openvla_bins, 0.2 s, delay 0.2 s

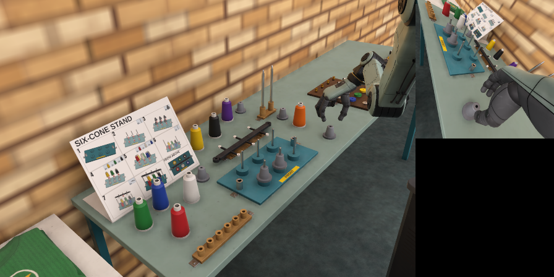R 525 -92 1532, 3 86 51, -100 -2 9, 50, tips 19 21 149, 31 91 150, 8 90 150, -13 49 80. Base. Camera 1667, -7 -85 -52

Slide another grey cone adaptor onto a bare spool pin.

128 129 129 128 128 128 110 128 128 128 128 128 128 128 128 128 128 128 128 128 128 128
